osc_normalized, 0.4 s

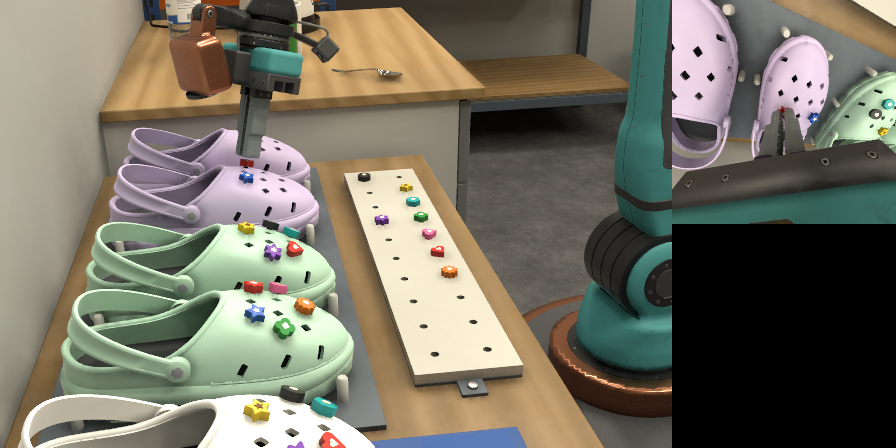R 585 303 106, 13 27 -95, -77 63 7, 5. Camera 264 1239 446, 20 -89 -41, -98 -21 -3

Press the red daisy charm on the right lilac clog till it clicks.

[0.011, 0.017, -0.114, 0.000, 0.000, 0.000, 0.86]
